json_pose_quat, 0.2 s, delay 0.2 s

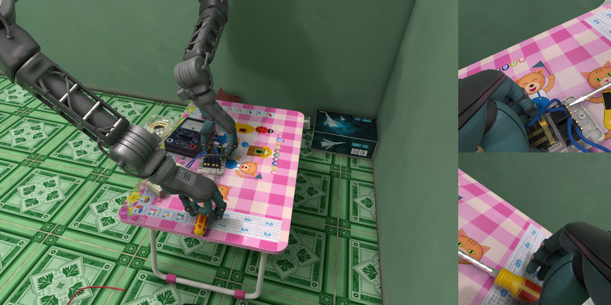R 514 -411 320, 14 8 -99, 95 28 16, 37, tips 15 21 125, 24 73 126, 6 73 126, -10 40 66. L 423 -203 321, -9 -25 -96, -95 -28 16, 35, tips 15 -21 124, 21 -71 125, 4 -71 124, -12 -70 121. Base. Camera 812 -887 924, -36 71 -61, 88 47 3
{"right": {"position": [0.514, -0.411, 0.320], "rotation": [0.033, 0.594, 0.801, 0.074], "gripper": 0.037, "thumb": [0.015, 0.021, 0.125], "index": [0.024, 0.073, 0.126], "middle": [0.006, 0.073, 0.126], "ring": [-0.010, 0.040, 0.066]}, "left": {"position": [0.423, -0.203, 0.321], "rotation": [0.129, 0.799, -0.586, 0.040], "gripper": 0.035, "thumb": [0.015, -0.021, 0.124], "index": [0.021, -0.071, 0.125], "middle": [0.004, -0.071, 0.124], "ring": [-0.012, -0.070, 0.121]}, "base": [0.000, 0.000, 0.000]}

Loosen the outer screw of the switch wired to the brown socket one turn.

{"right": {"position": [0.513, -0.415, 0.315], "rotation": [-0.066, 0.590, 0.804, -0.041], "index": [0.024, 0.072, 0.126], "middle": [0.006, 0.073, 0.125]}, "left": {"position": [0.422, -0.202, 0.317], "rotation": [0.131, 0.799, -0.586, 0.037], "gripper": 0.020, "thumb": [0.017, -0.059, 0.110], "index": [0.020, -0.052, 0.119], "middle": [0.004, -0.063, 0.122], "ring": [-0.012, -0.065, 0.120]}}
